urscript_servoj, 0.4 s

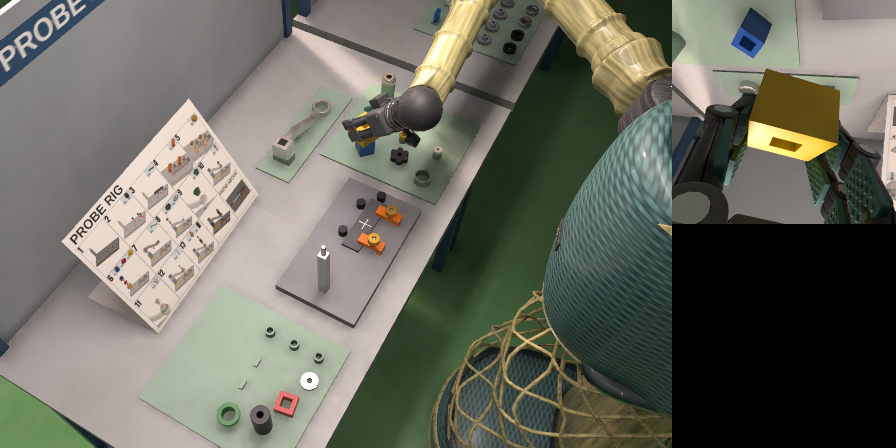R joints 98 54 74 136 48 98 115, 639 -242 207, 57 -36 -74, 53 85 0, 54. Torso joints 745. Base. Camera 401 727 1281, 16 -53 -83, -95 -31 1
servoj([1.7178, 0.9403, 1.2834, 2.3756, 0.8337, 1.7069, 1.9986])
rq_move(133)
set_torso([0.745])
set_base([0.000, 0.000, 0.0000])

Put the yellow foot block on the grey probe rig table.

servoj([1.7241, 0.7546, 1.3425, 2.3580, 0.9061, 1.7458, 2.0341])
rq_move(163)
set_torso([0.748])
set_base([0.000, 0.000, 0.0001])
